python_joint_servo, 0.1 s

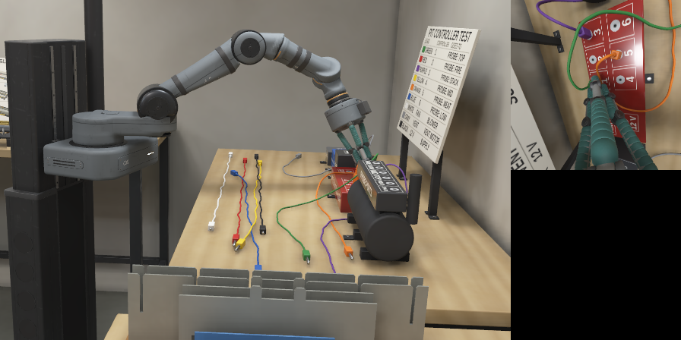R joints -24 -7 49 66 -45 54 76, 751 264 942, 50 -13 -86, -60 -76 -23, 16. Torso joints 725. Base. Camera 1033 -1457 1347, -33 92 -23, 94 34 3
arm.servo_j([-0.419, -0.118, 0.861, 1.147, -0.778, 0.945, 1.321])
arm.gripper.move(0.016)
torso.move(0.725)
base.move(0.000, 0.000, 0.000)

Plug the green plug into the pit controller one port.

arm.gripper.move(0.028)
